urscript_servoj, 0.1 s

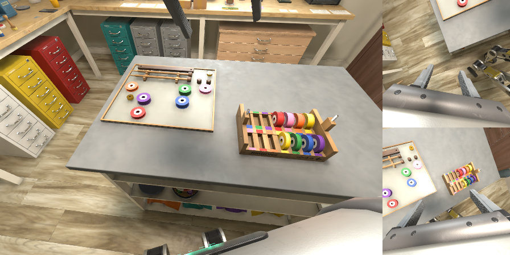R joints 149 13 -126 95 -52 97 -93, 400 -136 327, 8 -45 -89, -52 -78 34, 110. L joints 125 93 -101 132 -80 90 -15, 335 327 217, 31 -15 -94, -79 -59 -17, 61. Torso joints 422. Base. Head -14 52. Camera 113 -18 428, 60 -15 -79, -24 -97 0
servoj([2.5937, 0.2234, -2.1961, 1.6523, -0.9050, 1.6903, -1.6251]) # right
rq_move(0) # right
servoj([2.1896, 1.6307, -1.7683, 2.2984, -1.4022, 1.5666, -0.2607]) # left
rq_move(114) # left
set_torso([0.422])
set_base([0.000, 0.000, 0.0000])
set_head([-0.2452, 0.9061])

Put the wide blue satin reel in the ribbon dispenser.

servoj([2.4976, 0.0832, -2.2736, 1.6210, -1.0013, 1.6122, -1.4403]) # right
rq_move(93) # right
servoj([2.1894, 1.6298, -1.7687, 2.2971, -1.4019, 1.5660, -0.2612]) # left
set_base([0.000, 0.000, 0.0003])
